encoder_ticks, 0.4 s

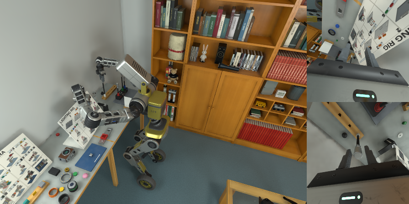R joints 104 23 -101 42 -78 96 138, 602 -248 237, 0 0 -100, -87 50 0, 40. L joints 129 57 -110 99 -57 82 -31, 442 224 314, 11 -33 -94, 95 32 0, 45. Torso joints 324. Base. Camera -389 1094 1227, 24 -75 -62, -94 -33 3
3229,2306,903,2522,1162,3143,3622,40,3517,2698,793,3179,1396,2982,1698,45,324,0,0,2048

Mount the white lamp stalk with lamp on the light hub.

3229,2309,903,2527,1161,3141,3624,0,3517,2698,793,3180,1396,2982,1699,45,324,0,0,2048
